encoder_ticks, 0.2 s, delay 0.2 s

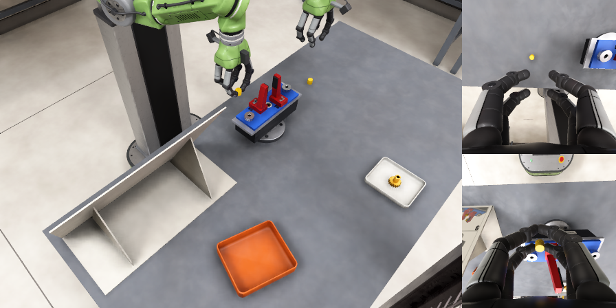R joints -21 -26 66 71 126 139 57, 433 -71 153, 6 0 -100, 0 100 0, 0, tips 18 -6 145, 18 4 145, -18 15 146, -18 -13 146. L joints 4 -23 80 54 123 144 -150, 473 223 191, 0 0 -100, 1 -100 0, 29, tips 18 23 147, 18 -23 147, -18 -23 146, -18 23 147. Torso joints 847. Base. Camera 948 -607 828, -42 43 -80, 71 70 1
1813,1752,2801,2859,3478,3627,2700,0,18,-6,145,18,4,145,-18,15,146,-18,-13,146,2090,1783,2962,2661,3446,3687,336,29,18,23,147,18,-23,147,-18,-23,146,-18,23,147,847,0,0,2048

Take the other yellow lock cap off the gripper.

1724,1750,2669,2929,3546,3523,2861,0,18,11,135,18,-22,130,-18,-13,131,-18,14,132,2090,1785,2960,2659,3447,3686,337,29,18,22,147,18,-23,147,-18,-23,146,-18,23,147,847,0,0,2048
